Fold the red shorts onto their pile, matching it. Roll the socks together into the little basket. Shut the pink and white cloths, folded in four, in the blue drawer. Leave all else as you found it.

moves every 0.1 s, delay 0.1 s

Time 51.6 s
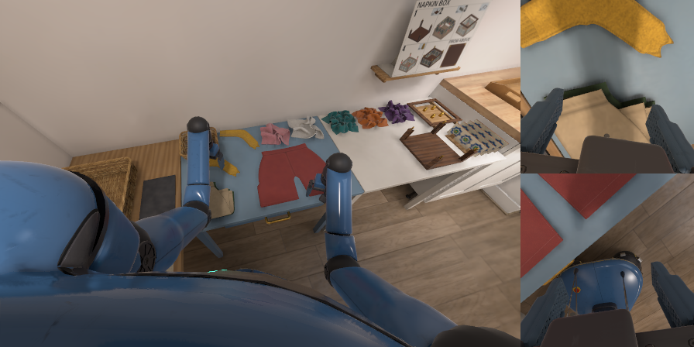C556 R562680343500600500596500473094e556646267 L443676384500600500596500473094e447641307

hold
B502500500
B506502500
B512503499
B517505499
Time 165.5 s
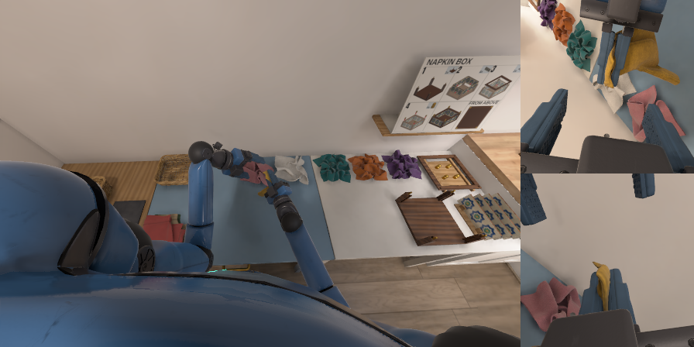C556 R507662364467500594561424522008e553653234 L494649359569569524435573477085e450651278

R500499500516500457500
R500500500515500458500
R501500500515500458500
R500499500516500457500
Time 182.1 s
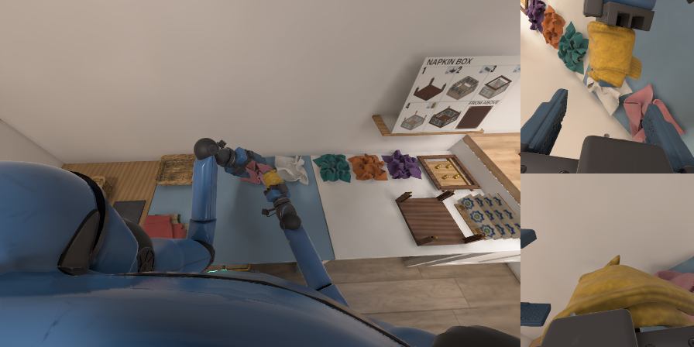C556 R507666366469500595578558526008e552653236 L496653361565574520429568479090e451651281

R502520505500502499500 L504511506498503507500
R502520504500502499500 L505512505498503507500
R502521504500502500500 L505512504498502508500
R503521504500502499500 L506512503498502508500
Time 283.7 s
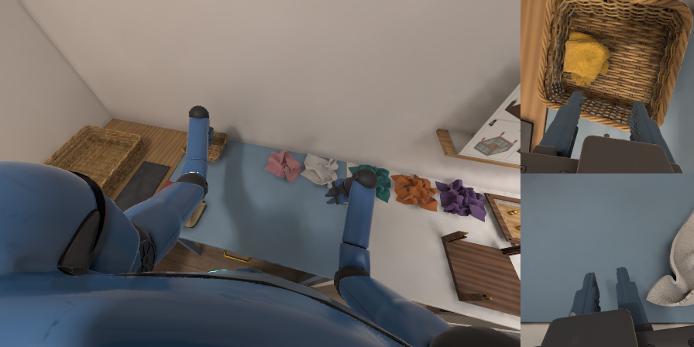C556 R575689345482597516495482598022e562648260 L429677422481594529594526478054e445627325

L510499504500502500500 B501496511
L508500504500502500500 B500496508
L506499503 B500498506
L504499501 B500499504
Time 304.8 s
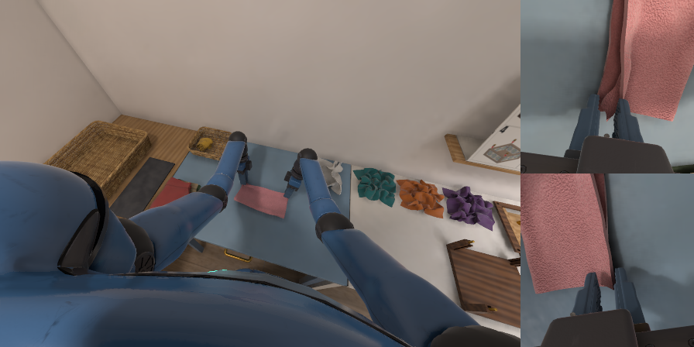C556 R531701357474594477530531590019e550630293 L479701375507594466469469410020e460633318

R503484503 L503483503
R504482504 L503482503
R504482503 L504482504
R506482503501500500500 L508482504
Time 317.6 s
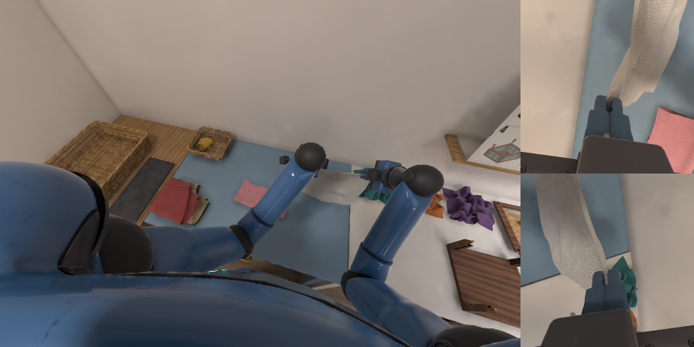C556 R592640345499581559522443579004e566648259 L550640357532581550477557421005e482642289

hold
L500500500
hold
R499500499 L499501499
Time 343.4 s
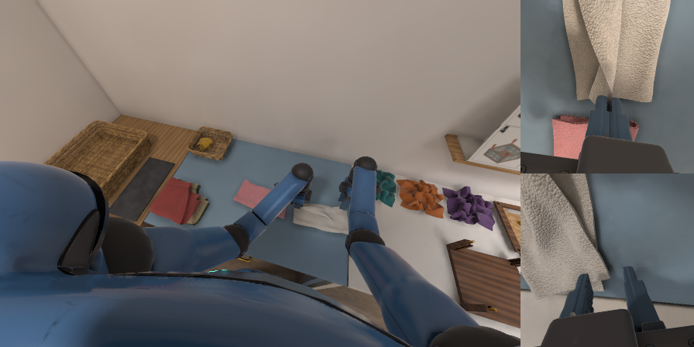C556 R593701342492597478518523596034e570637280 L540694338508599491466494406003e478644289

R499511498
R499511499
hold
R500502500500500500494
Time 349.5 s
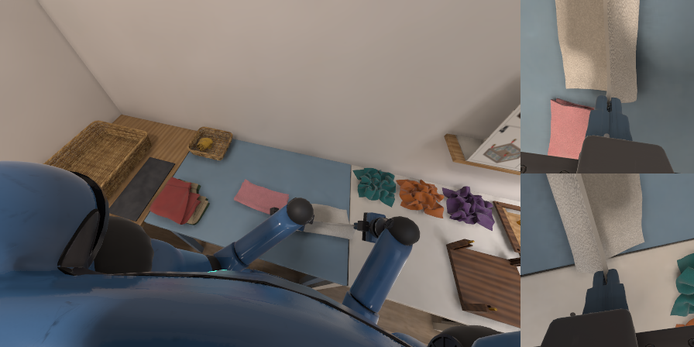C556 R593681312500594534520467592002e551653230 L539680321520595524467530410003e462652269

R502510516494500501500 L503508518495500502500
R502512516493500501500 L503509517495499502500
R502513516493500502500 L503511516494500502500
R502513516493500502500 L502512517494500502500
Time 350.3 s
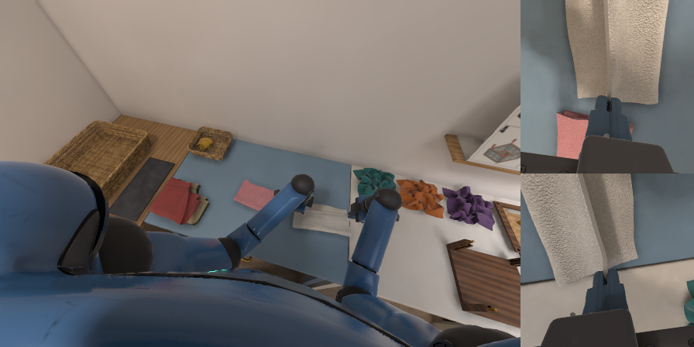C556 R595691327496599514521487597002e562651249 L541690335514599508466512407003e473648281

R500507506 L501509506498500501500
R500502502499500500500
hold
hold
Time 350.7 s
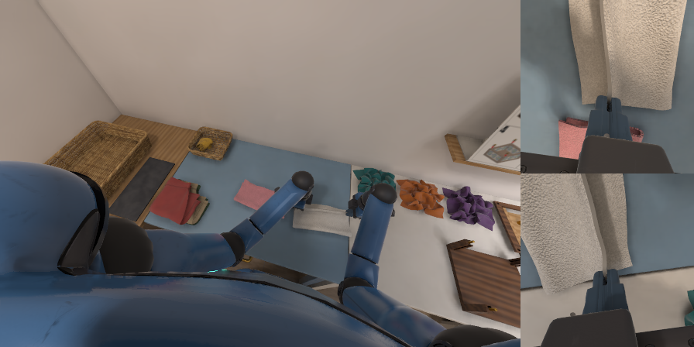C556 R596695330495599510521491597002e563650253 L542694338512599504466508406003e475646284

hold
hold
R501506506499500500500 L501507506499500500500
R502513512498500500500 L502515512498500500500
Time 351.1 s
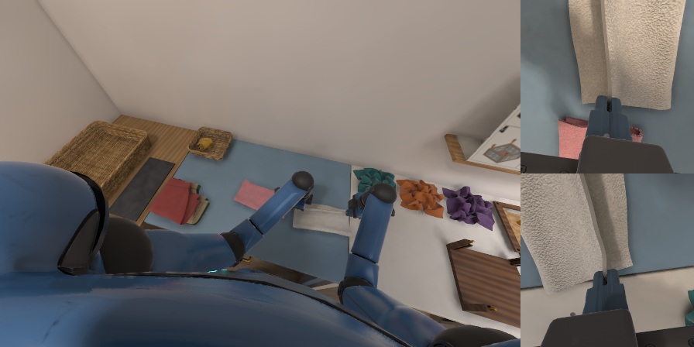C556 R596695330495599510521491597002e564650253 L542694338512599505466509406003e475646284

R502514512498500500500 L502516512497500501500
R501511509498500500500 L502513509
R501508506 L501509506499500500500
R501505504 L500506503
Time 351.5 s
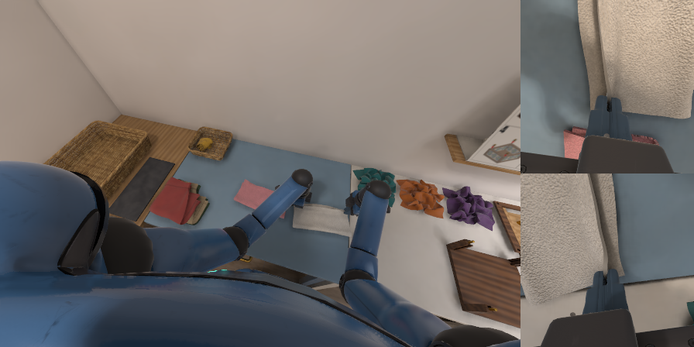C556 R596701335494600507521494598002e565648259 L543701343511599501466505406003e478644288

R500502501
R500500500500500500528 L500500501500500500527
hold
L500500500
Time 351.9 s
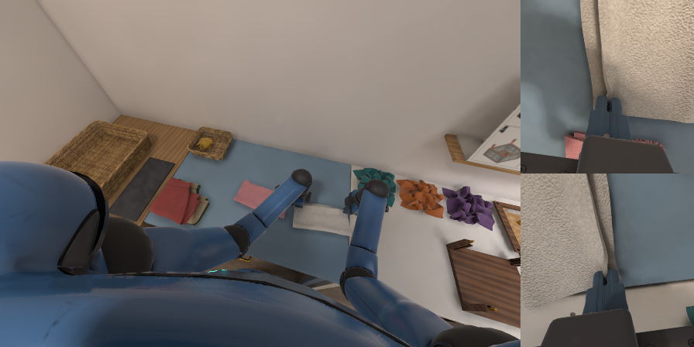C556 R597702336495600507521494598002e566648259 L543702344512599501466505406003e478644289

hold
hold
hold
hold
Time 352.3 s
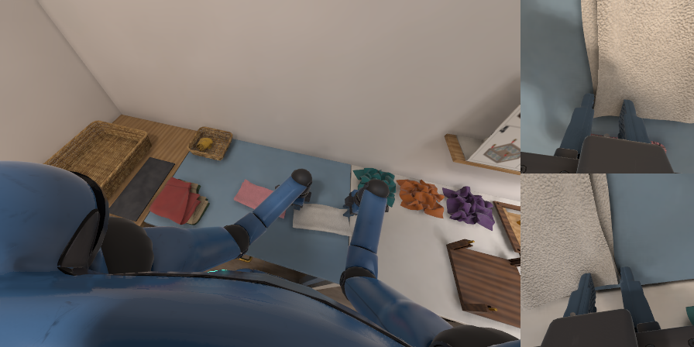C556 R597702336494600507521494598030e566648259 L543702344512599501466505406030e478644289

hold
R500493501501500500500 L500493500502500500500
R500485501503500500500 L500486501503500499500
R500480500504500499500 L500480501504500498500
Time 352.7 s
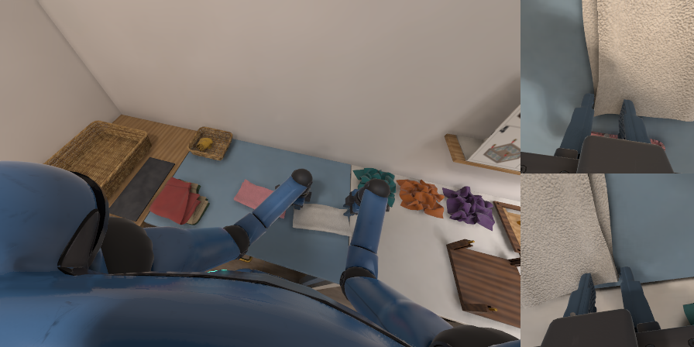C556 R597700336495600508521493598030e566648259 L543700344512599503466507406030e478644288

R500479500504500499500 L500478501504500499500
R500481501504500499500 L500480501504500499500
R500485501503500500500 L500485501503500499500
R500492501502500500500 L500492500
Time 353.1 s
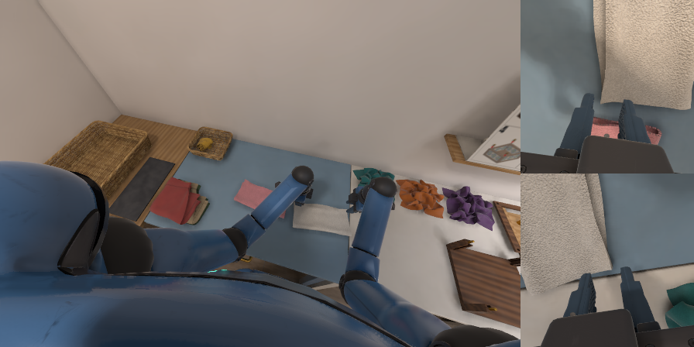C556 R597691336496599514521487597030e565648258 L543691345514599509466513407030e477645287

hold
R500500500
hold
L499499500
R498499499500503500500 L493497501502499500500
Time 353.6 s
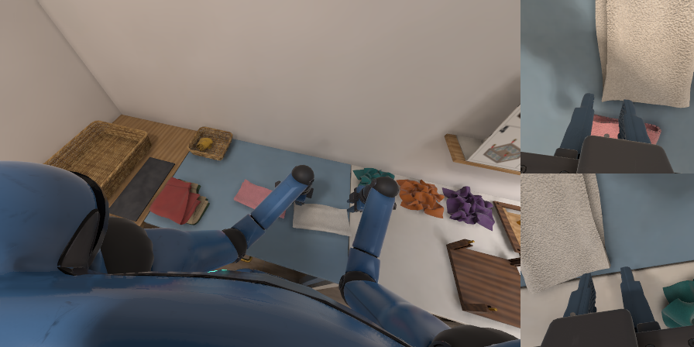C556 R597690336496599516521486597030e565649257 L543690345514599509466513407030e476645286

R497499499499506500504 L486495502503499500500
R495500498499509501500 L479493504504499499500
R494500498499511501500 L474492505505499499500
R493500498498512500500 L471491504505498500500
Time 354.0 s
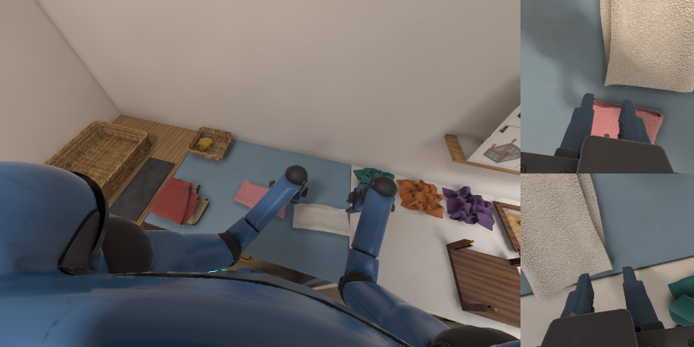C556 R595690336497599515533487593034e564649256 L534687346515598515468519407030e470648283

R493500498498513500504 L470491504506498500500
R493500497498514501500 L471493504506498499500
R492500497498514501500 L473495503506499499500
R491499498498515501500 L474497501507499500500
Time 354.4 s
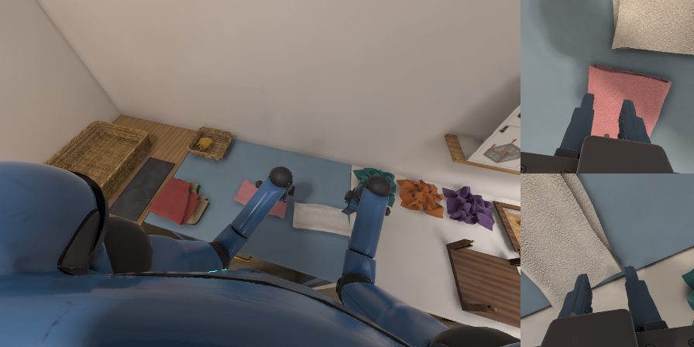C556 R592690335499599512550490586038e563649256 L523684348516596523470527408030e464650278

R491499498498516501507 L475499499507499500500
R492499498498515501500 L474500498508498499500
R491500497498515501500 L473500497509498499503
R491500497498515501500 L472499495509499499500
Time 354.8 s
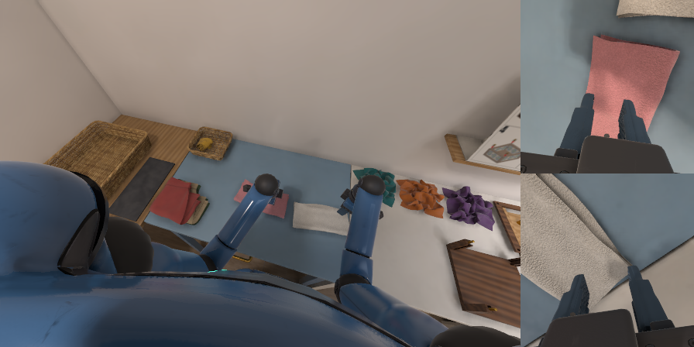C556 R589690334500600509569493572045e562649255 L512684348516593534473538411030e455652269

R491500498499514500500 L471499493510499498500
R491500498499514500500 L471499492511498498500
R490501497498515501504 L472499492511498498500
R489501497498516501500 L473499492510498499500
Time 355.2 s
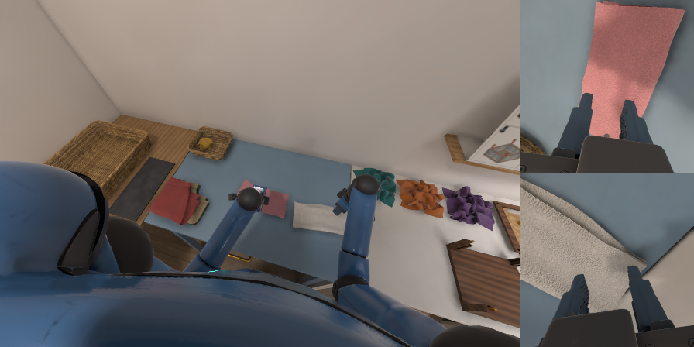C556 R585690333502600507583495555045e560650255 L499683345518586548476552418033e445652255

R488502497499517501500 L474499492510499499507
R487503497499517501500 L477499492509499498500
R487503497499517501508 L479499492508499498500
R487503497499517501500 L481499493508499499500
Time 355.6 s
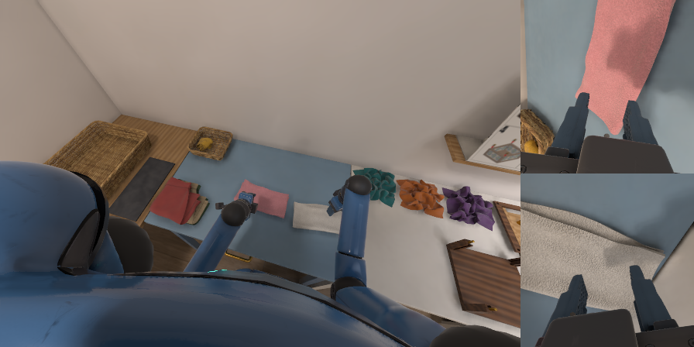C556 R579691332502600504595497532053e559650254 L488683341519578560479563425040e436649241

R487504497498517501500 L484499494507499500500
R488505497498517501500 L489500495505499500500
R488505498499516501505 L493500497503499499500
R489506498499514501500 L496500498
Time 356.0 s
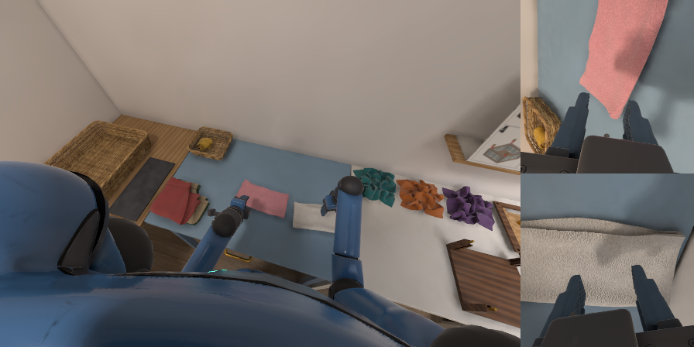C556 R573693331501600502600499506058e557650253 L482683339519572567480570431040e431645231

R490506497499512501504
R492507498499510500500
R493507499500509500500
R495507499500506501500
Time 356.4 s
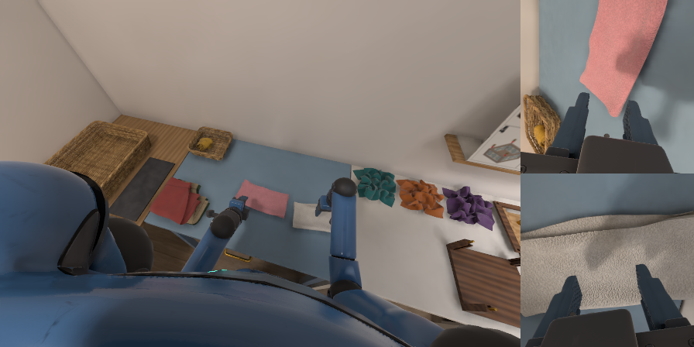C556 R569696330501600500599499488062e556651252 L481683339519571568481570432040e431644229

R497507499500503501500
R499510500
R500513500
R500512500500500500500
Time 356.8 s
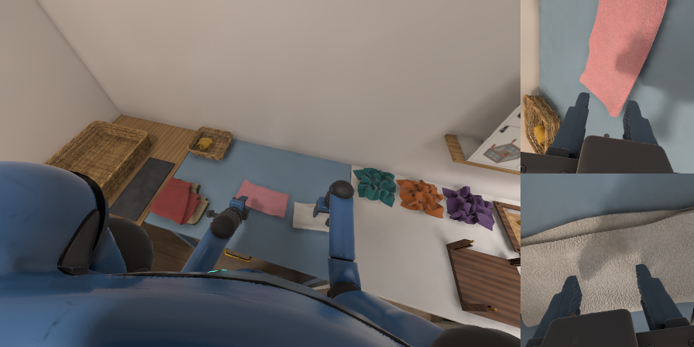C556 R568700330500600500599500484062e556651251 L481683339519571568481570432040e431645229

R500509500
R500507500
R500505500
hold
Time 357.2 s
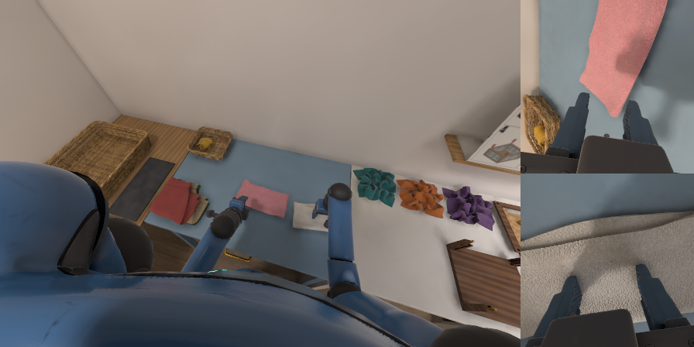C556 R568704330500600500599500484062e556651251 L481683339519571568481570431040e431645229

R500502499
hold
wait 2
R500501500500500500494
hold
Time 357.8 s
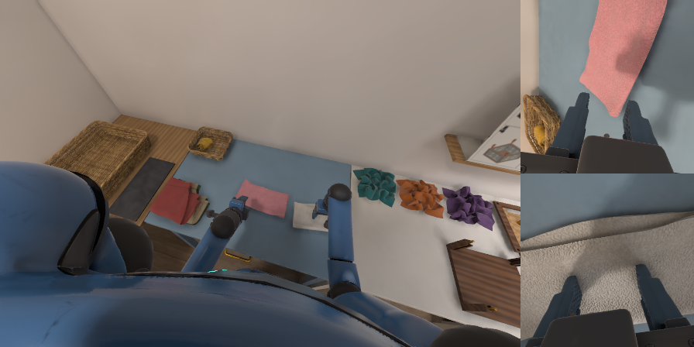C556 R568705330500600500599500484062e556651251 L481683339519571568481570432040e431645229

hold
R500501500499500500494
hold
R500501500500500500500
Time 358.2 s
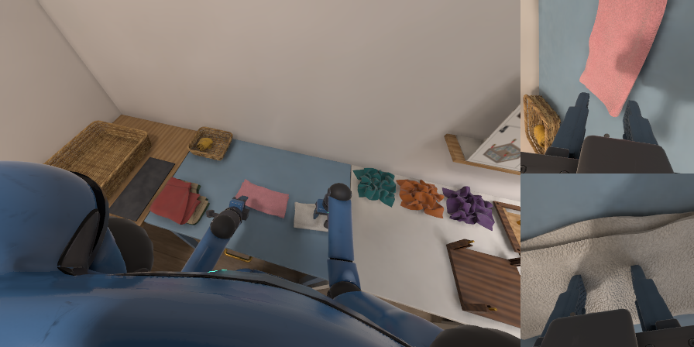C556 R568705330500600500599500484052e556651251 L481683339519571568481570432040e431645229

R500501500500500500494
hold
R500501500500500500496
hold
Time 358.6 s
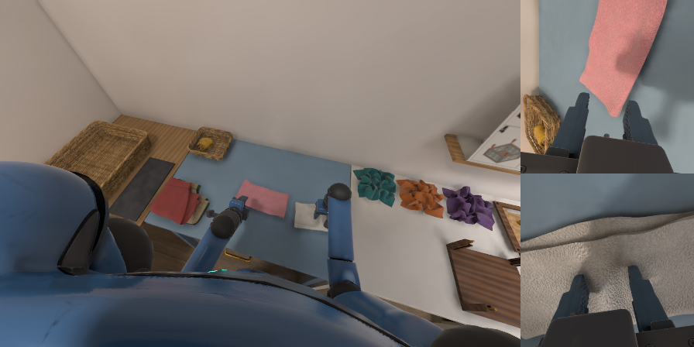C556 R568705330500600500599500484042e556651251 L481683339519571568481570432040e431645229

R500501499500500500494
hold
R500501500500500500495
hold
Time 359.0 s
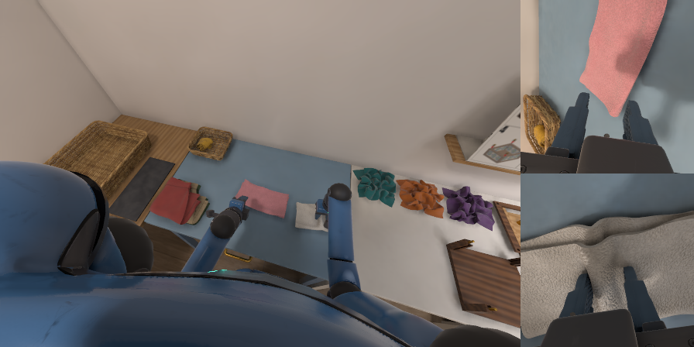C556 R568705330500600500599500484032e556651251 L481683339519571568481570432040e431645229

R500501500500500500494
hold
R500501500500500500495
hold
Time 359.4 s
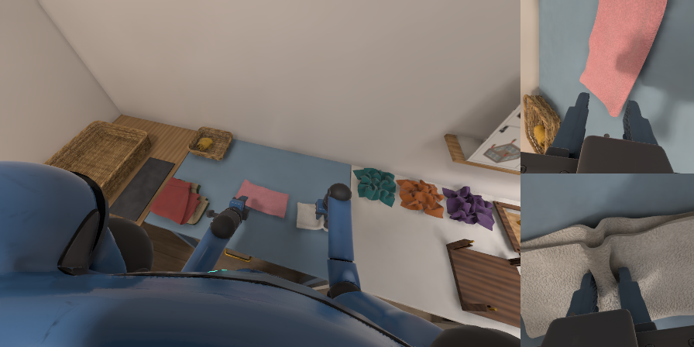C556 R568705330500600500599500484022e556651251 L481683339519571568481570432040e431645229

R500501499500500500494
hold
R500502500500500500494
hold
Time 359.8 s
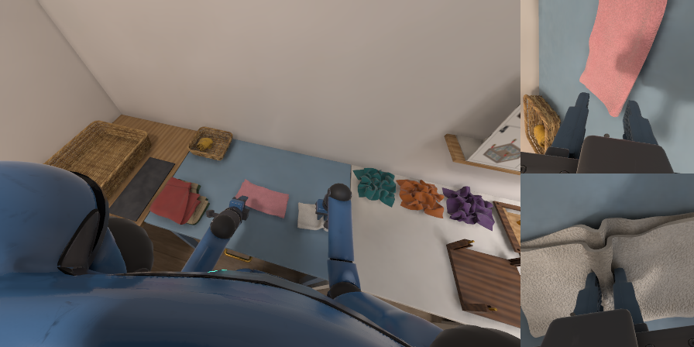C556 R568705330500600501599500484013e556651251 L481683339519571568481570432040e431645229

R500501499499500500496
hold
R500502500500500500496 L500500501
hold
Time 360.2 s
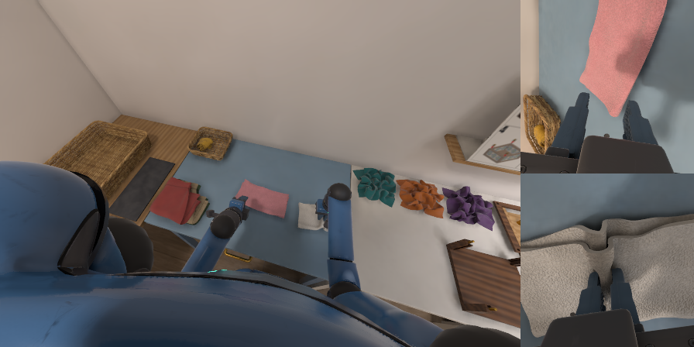C556 R568705330500600500599500484012e556651251 L481683339519571568481570432040e431645229

R500501499500500500496
hold
R500502500
R500501500
R500495499
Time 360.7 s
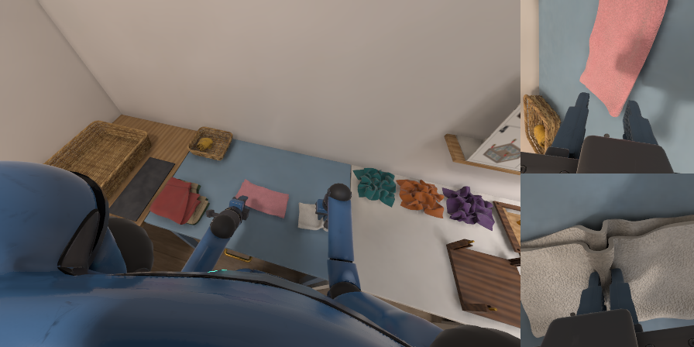C556 R568705330501600500599499484011e556651251 L481683339519571568481570432040e431645229

R500489499
R500484500
R500481501
R500479501501500500500
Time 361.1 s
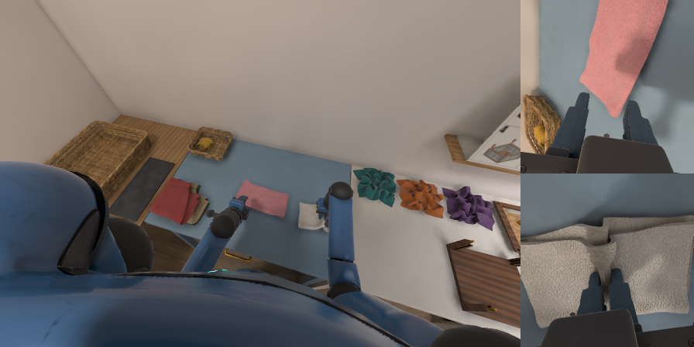C556 R568700329501600500599500484011e556651251 L481683339519571568481570431040e431645229

R500479500503500500500
R500478500505501499500
R500477500506501499500
R500477500507500499500
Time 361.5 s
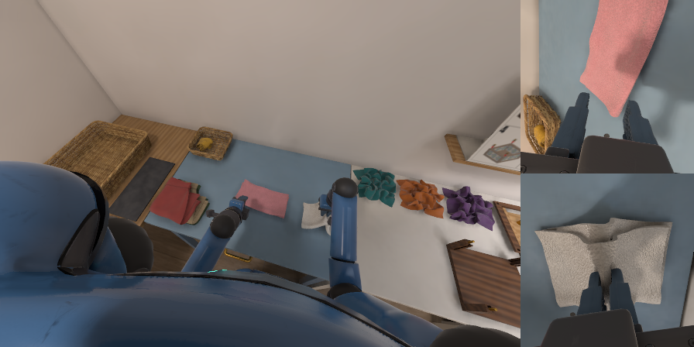C556 R568691330501600505599500483011e556651250 L481683339519571568481570431040e431645229

R500477501507501499500
R500476502507502499500
R501476502508502498500
R501476501508502498500
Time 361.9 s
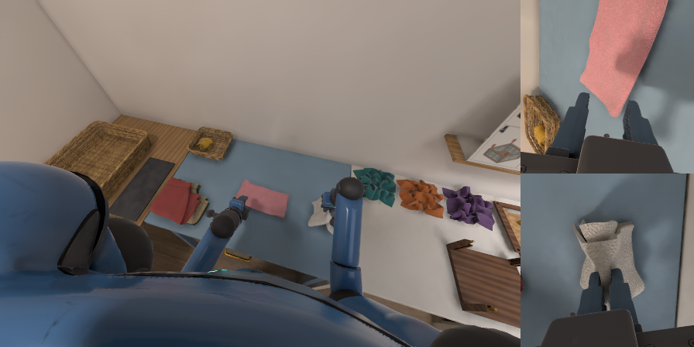C556 R568681330503599516598500482011e555651247 L481683339519571568481570432040e431645229

R500477501507502499500
R500481501506503499500
R501485501505502499500
R500492500503501499500
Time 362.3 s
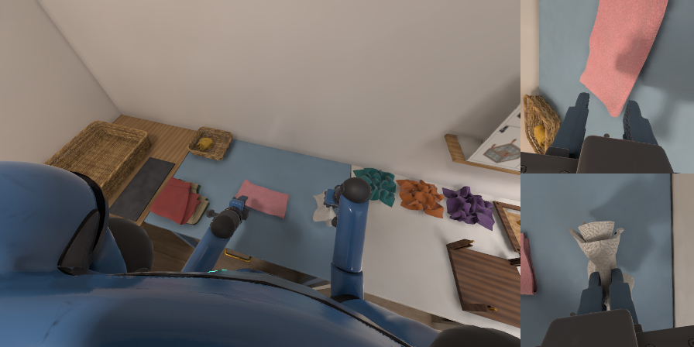C556 R568671331506596526598500478011e555652245 L481683339519571568481570432040e431645229

R500498500
R500500500
hold
hold
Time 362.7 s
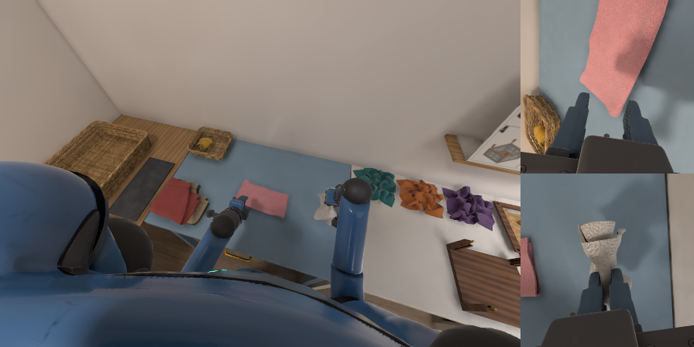C556 R569669331507596529597499478011e555652245 L481683339519571568481570431040e431645229

hold
hold
B498500500
B490500500
